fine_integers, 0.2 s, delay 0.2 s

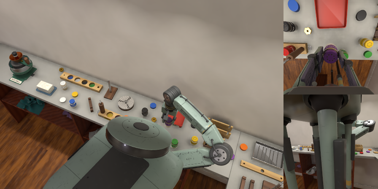R 489 73 167, 0 -1 -100, 27 -96 1, 40. Base. Camera -181 -299 1405, 46 39 -80, 64 -77 -1
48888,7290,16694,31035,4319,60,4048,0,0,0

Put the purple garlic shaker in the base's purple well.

47061,17468,17513,30498,7442,-15,3504,-7,18,2
